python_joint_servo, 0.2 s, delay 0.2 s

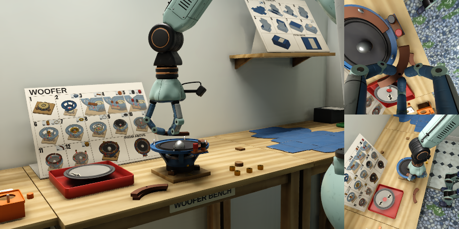R joints -28 27 107 -5 39 -86, 409 228 141, 1 1 -100, -47 88 0, 17, tips 0 -20 133, 12 8 133, -13 8 132. Torso joints 280. Base. Camera -349 746 321, 81 -57 -14, -58 -82 -3
arm.servo_j([-0.492, 0.472, 1.867, -0.092, 0.680, -1.498])
arm.gripper.move(0.017)
arm.move_thumb(0.000, -0.020, 0.133)
arm.move_index(0.012, 0.008, 0.133)
arm.move_middle(-0.013, 0.008, 0.132)
torso.move(0.280)
base.move(0.000, 0.000, 0.000)

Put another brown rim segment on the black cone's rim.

arm.servo_j([-0.471, 0.482, 1.886, -0.103, 0.651, -1.746])
arm.gripper.move(0.002)
arm.move_thumb(0.000, -0.015, 0.130)
arm.move_index(0.010, 0.003, 0.130)
arm.move_middle(-0.013, 0.005, 0.131)
